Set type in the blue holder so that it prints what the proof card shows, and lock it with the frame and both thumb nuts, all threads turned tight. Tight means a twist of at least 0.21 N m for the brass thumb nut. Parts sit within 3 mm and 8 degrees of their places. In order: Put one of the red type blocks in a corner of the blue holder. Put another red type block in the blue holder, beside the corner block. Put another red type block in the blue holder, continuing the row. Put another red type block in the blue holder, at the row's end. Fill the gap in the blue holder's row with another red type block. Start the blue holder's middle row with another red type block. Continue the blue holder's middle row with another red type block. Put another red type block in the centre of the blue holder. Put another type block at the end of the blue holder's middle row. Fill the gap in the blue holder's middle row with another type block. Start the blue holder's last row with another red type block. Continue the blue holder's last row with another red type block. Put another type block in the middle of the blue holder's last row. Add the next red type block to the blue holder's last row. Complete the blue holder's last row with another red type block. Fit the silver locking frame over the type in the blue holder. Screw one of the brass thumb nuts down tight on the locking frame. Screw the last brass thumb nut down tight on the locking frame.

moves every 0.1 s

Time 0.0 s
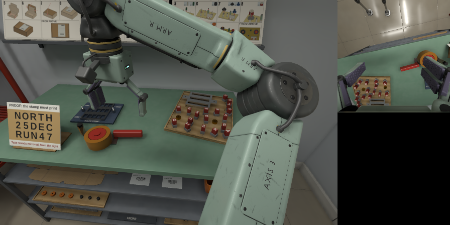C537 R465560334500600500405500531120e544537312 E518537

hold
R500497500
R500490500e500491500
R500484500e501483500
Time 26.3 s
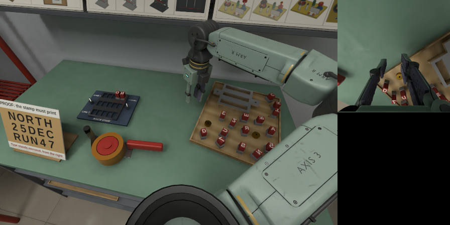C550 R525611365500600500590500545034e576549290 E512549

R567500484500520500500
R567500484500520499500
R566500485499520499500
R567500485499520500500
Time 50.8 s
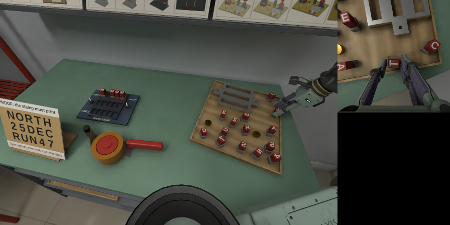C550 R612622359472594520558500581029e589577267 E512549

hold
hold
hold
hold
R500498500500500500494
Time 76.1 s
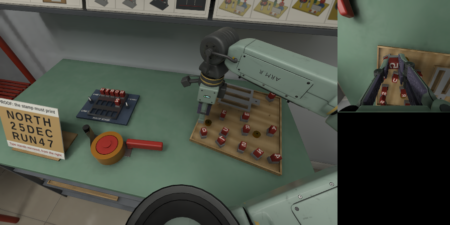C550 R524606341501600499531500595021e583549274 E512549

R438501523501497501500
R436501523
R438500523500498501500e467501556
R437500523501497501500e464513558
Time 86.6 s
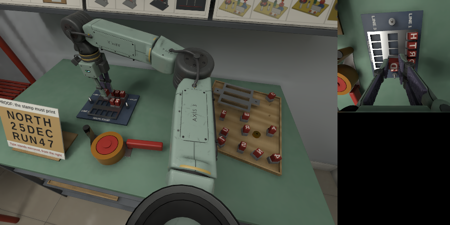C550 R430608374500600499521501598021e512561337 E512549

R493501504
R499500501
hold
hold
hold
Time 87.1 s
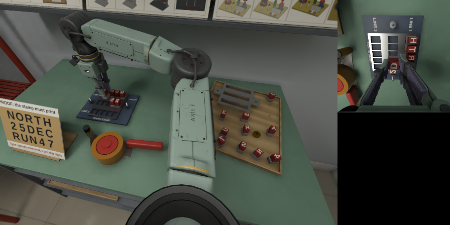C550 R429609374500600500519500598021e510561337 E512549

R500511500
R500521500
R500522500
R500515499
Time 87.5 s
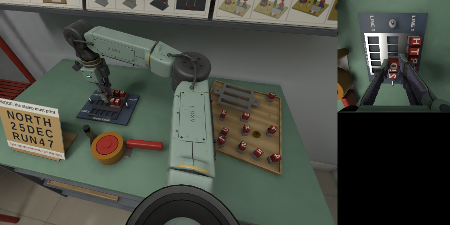C550 R429615374500600500519500598021e511564338 E512549

R500509498
R500506498
R500506499
R500507499
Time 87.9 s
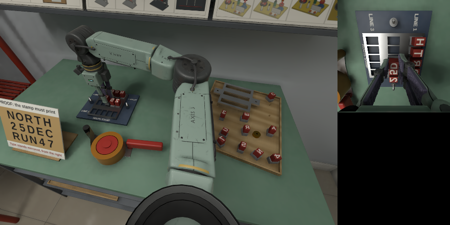C550 R429618374500600500519500598021e512566338 E512549

R500508500
R500508500
hold
R500502500
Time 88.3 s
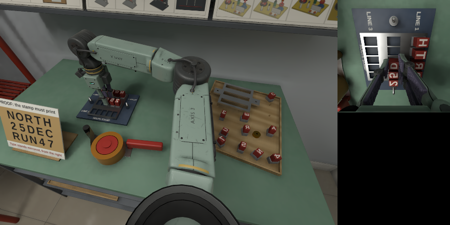C550 R429621373500600500519500598021e512567338 E512549

hold
hold
R500500500500500500513
hold
hold
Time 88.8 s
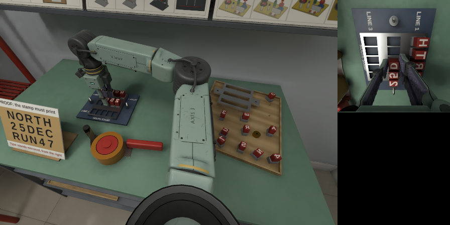C550 R429621373500600500519500598028e512567338 E512549

R500500500
hold
hold
R500494500
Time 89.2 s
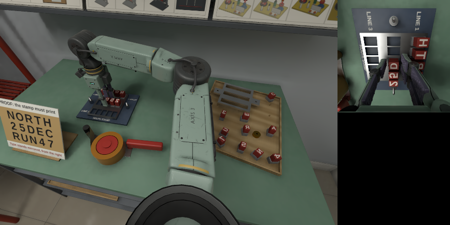C550 R429621373500600500519500598034e512567338 E512549

R500484500
R505473500501501500500
R513465500501505501500
R530467502501512503500
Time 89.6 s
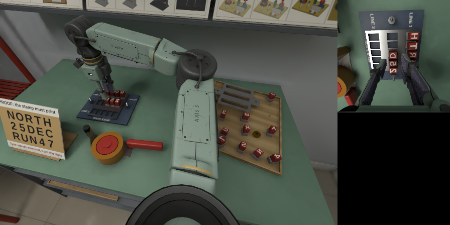C550 R433609374499600501524499597034e514562337 E512549

R549482503501520506500e552500488
R563494503502525507500
R567501502503526507500
R566502502504526507500
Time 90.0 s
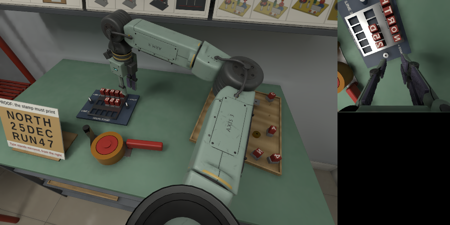C550 R458606375490599508556499583034e539562329 E512549

R567503502505527507500
R567502503505527506500
R565502502505527505500
R566503502506527504500
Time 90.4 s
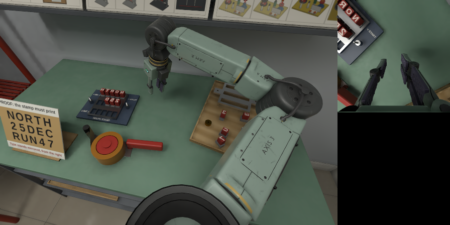C550 R487607376487597521584500554034e564565313 E512549

R565503502506526504500e539509456
R564502502507526503500e533509457
R565503502507527502500e529508457
R565503502508527501500e524506459
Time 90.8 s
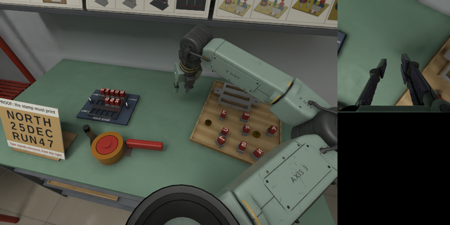C550 R514608377493593535598500519034e579569294 E512549

R565503502508527500500e520505461
R564503502508527500500e516504464
R564502503508527499500e513505468
R563502503508526498500e509504474
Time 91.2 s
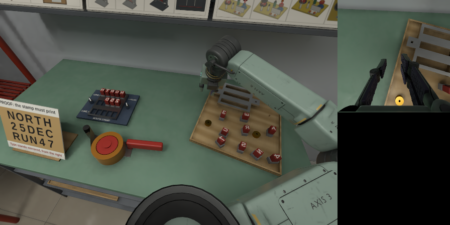C550 R541610378509589545598500480034e586572278 E512549

R564503503507527497500
R563503503507527496500
R564502504507527496500
R563502504507527495500
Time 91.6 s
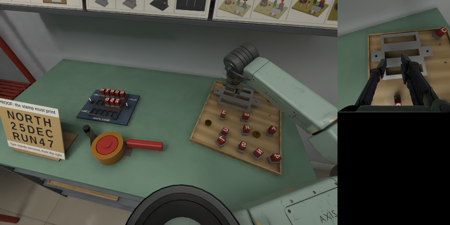C550 R568611379531583546583500444034e588572271 E512549

R564502504507527494500
R562503504506526493500
R563503505505527493500
R559502505504526493500
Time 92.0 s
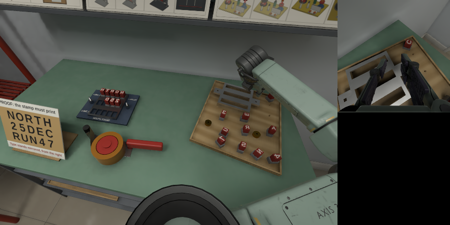C550 R595612381555576536555500416034e588573272 E512549

R556501505504524493500
R545501505503519494500
R535501504502515495500
R521501503501509496500
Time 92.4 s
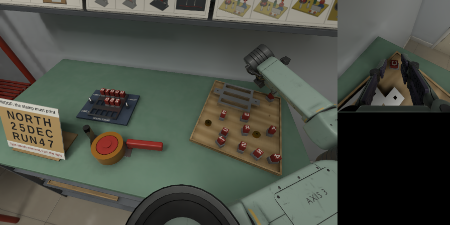C550 R613613382567570522531500405034e586573279 E512549

R508500502500504498500
hold
hold
hold
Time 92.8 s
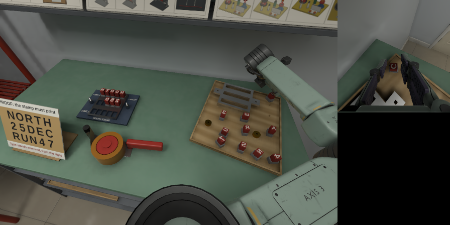C550 R614613383569570521529500404034e585573280 E512549

R499508500500502500500
R499515500500503500500
R500519501
R500516500500501500500
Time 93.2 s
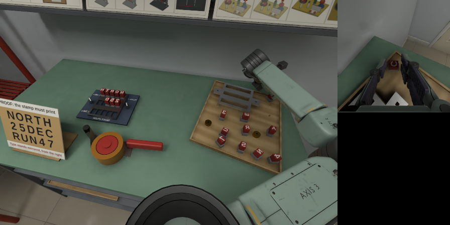C550 R614619383569570519527500404034e585575282 E512549

R500512500
R500508500
R500504500
hold
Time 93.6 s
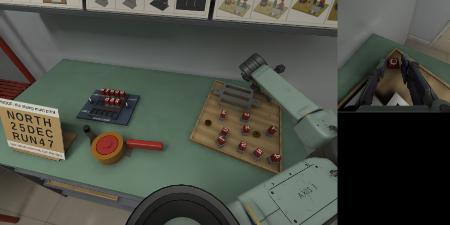C550 R614621383569570519526500404034e585577282 E512549

hold
R500500500500500500483
hold
hold
hold
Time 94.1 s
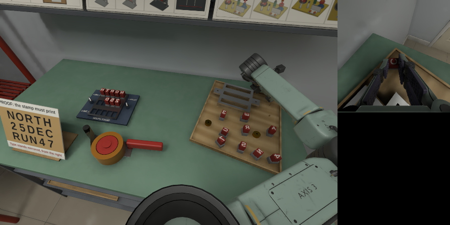C550 R614621383569570519526500404022e585577282 E512549

hold
hold
R500494500500500500494
R500483500
R493474499500497500500
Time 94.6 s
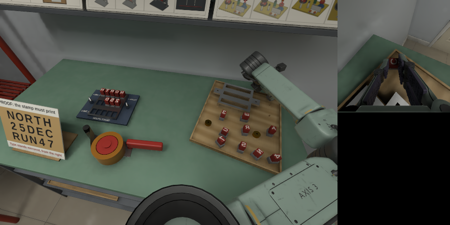C550 R613618383569570519526500404021e585576282 E512549

R481471498500493500500
R465477497500486500500
R447487497500479500500
R436496496500475500500
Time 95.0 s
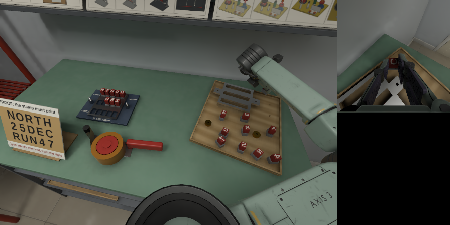C550 R600609382565569532544500410021e587571276 E512549

R432500495500473500500
R433501496499473501500
R433500496499473501500
R432500496500473501500
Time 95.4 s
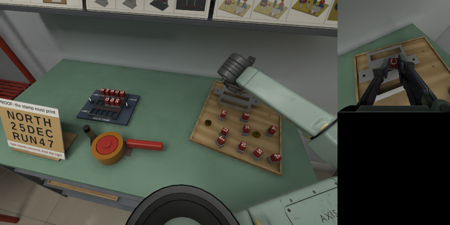C550 R571609380548569554575500434021e588572269 E512549

R431500496500472501500e501502495
R433500497500473500500
R433500497500473500500
R433500497500473501500
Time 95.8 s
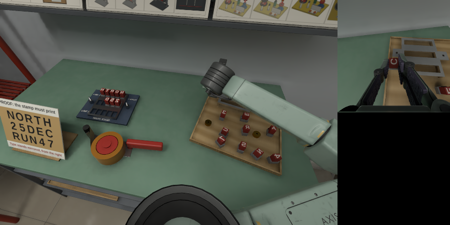C550 R543608378524569568594499467021e589572269 E512549

R433499498500472501500e496501512
R433500498499472501500e496500515
R433500498500472501500e494502519
R432500498500472501500e493501522
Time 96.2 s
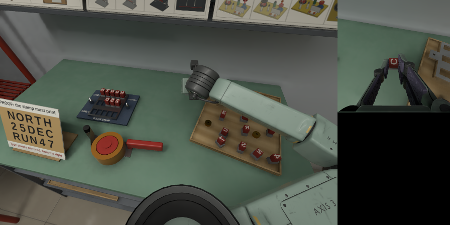C550 R515609377495570572600500507021e587574275 E512549

R433499499500473500500e491500527
R432499499500472500500
R434498500500473501500
R432499499500472501500
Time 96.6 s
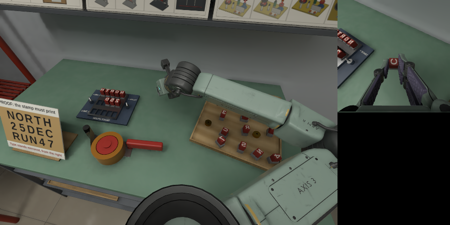C550 R486608376468570564589500545021e582573288 E512549

R434500500500473501500
R433499500500473501500
R432499500500473501500
R432499500500473500500
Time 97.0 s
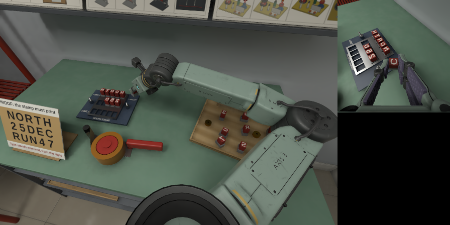C550 R459607376446570547566500575021e571574305 E512549

R431499501500473500500
R435499501501474501500
R439500501501476501500
R451501501500481501500
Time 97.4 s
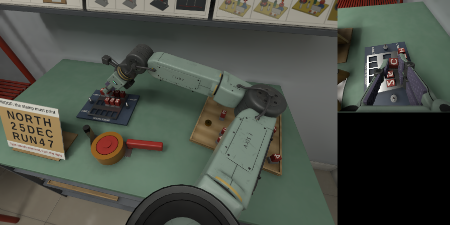C550 R431607376432570524533500594021e553577322 E512549

R461502500500485500500
R476502500500491500500
R491501500500496501500
hold
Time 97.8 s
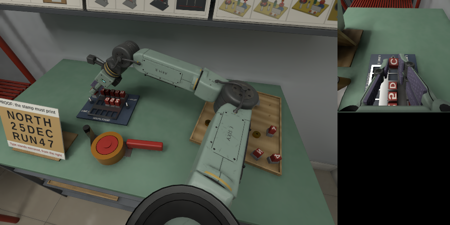C550 R420608376429570513518500598021e543580328 E512549

hold
hold
R499511499
R499521498
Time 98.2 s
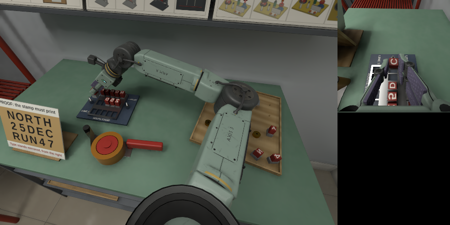C550 R420609376429569513518500598021e544581328 E512549

R499523498
R500518499
R500513500
R500510500
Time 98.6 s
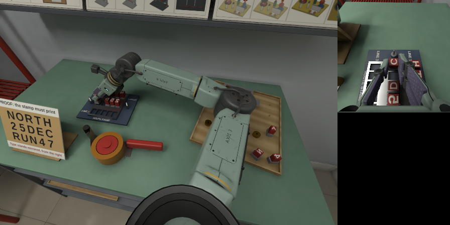C550 R420617375429569513518500598021e544585328 E512549

R500509500
R500508500500500499500
R499505500
R500501500
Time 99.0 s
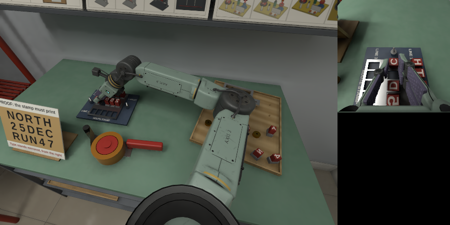C550 R420620375429570513518500598021e544586328 E512549

hold
hold
R500501500500500500513
hold
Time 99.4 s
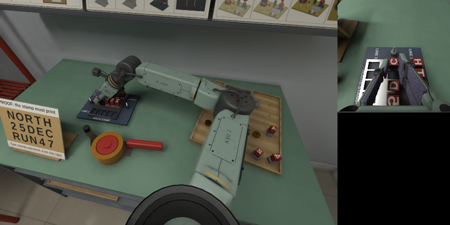C550 R420621375429570513518500598025e544586328 E512549

R500500500
hold
hold
hold
R500494500
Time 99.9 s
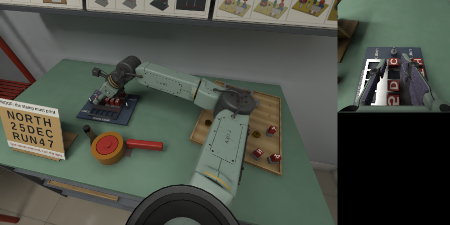C550 R420620375429570513518500598034e544586328 E512549

R500484500
R507474499500502499500
R519469496499506497500
R535474494498511495500
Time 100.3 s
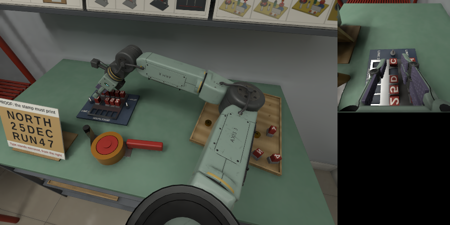C550 R425609374432572517524500597034e547579327 E512549

R550486491498516493500
R560495490497519492500
R563499490496520492500
R562501490495519492500
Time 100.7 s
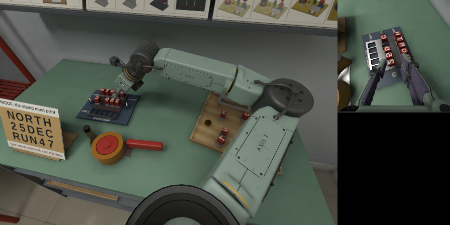C550 R450607370447579530550500587034e562568315 E512549

R563502490494519491500
R563501490494519492500
R565501491493520492500
R563502491492520493500
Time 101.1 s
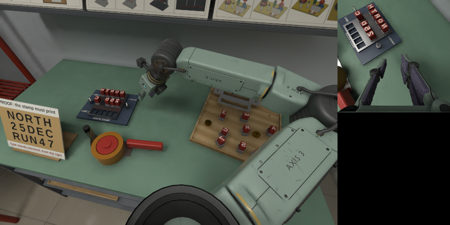C550 R477607366466587536572500569034e574559299 E512549

R562502491492520493500
R564501491492520494500
R562501491492519495500
R564501492491520495500
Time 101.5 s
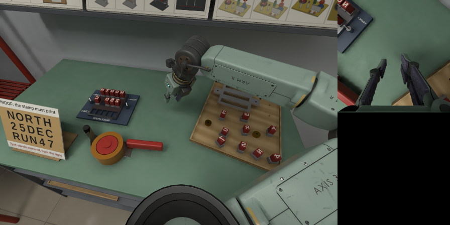C550 R504608362483593533589500546034e581554283 E512549

R564502492490520495500
R563502492490520496500
R563502492491520497500
R564501493491520498500e505498478
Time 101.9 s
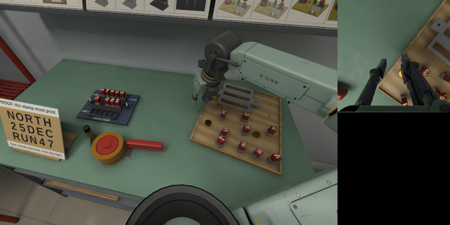C550 R530608358496597523598500518034e584550271 E512549

R564501493490519498500
R565502492490520499500
R565501492490520500500
R563502492491520500500
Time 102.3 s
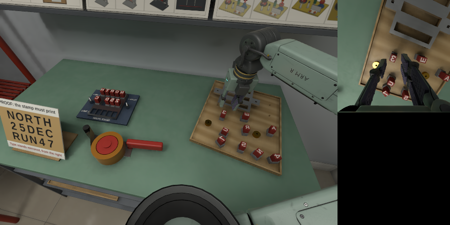C550 R558609355500600509599501489034e585549264 E512549

R557503494492517500500
R547506495493514501500
R534509496495510501500
R520509498497506500500
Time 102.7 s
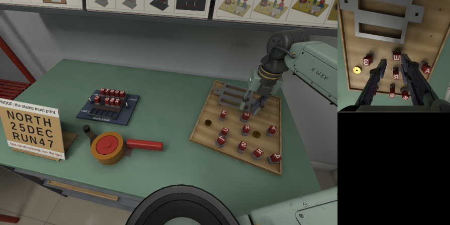C550 R575612353499600501596501470034e586550263 E512549

R508505499
hold
hold
hold
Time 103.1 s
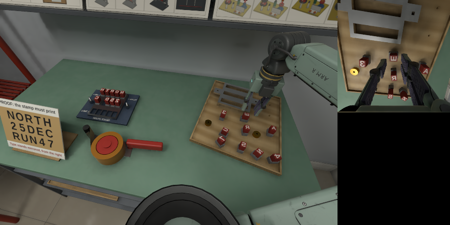C550 R576612353500600500595500470034e586551263 E512549

R499509501500501500500
R499517500
R500521500
R500519500
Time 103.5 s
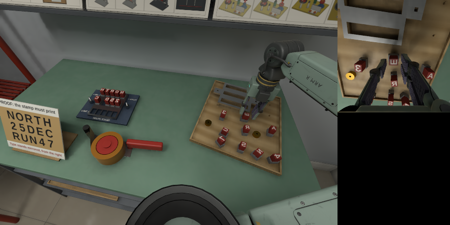C550 R576619353500600500595500469034e586553263 E512549

R500514500
R500509500
R500505500
hold
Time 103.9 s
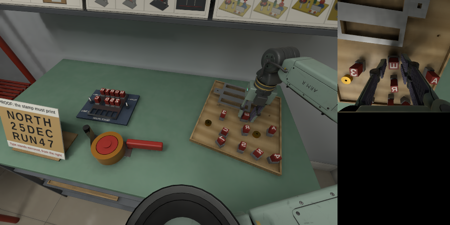C550 R576622353500600500595500469034e587555263 E512549

hold
hold
R500500500500500500483
hold
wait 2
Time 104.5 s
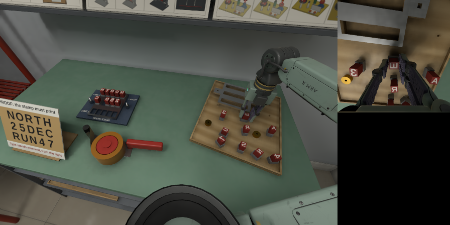C550 R576622353500600500595500469022e587555263 E512549

hold
hold
R500493500500500500494
R500482500
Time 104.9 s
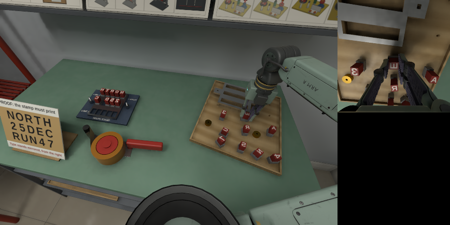C550 R576621353500600500595500469021e587555263 E512549

R496470501500499500500
R489461501500497500500
R472465504500491500500
R451480507500484500500
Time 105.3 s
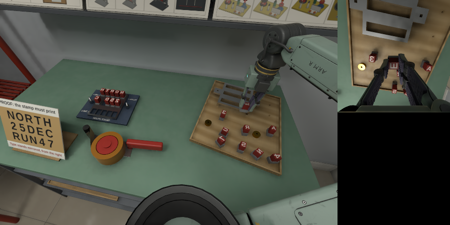C550 R568607354500600501597500477021e585548264 E512549

R436494510499480500500
R431500511499478500500
R431501510500478500500
R430501510500478501500
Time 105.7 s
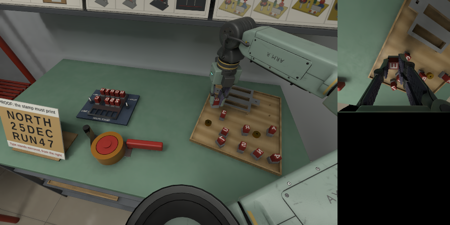C550 R539606358501600500600499509021e581546276 E512549

R431501510500478501500
R431501511500478501500
R431501510501478500500
R431501510500478501500
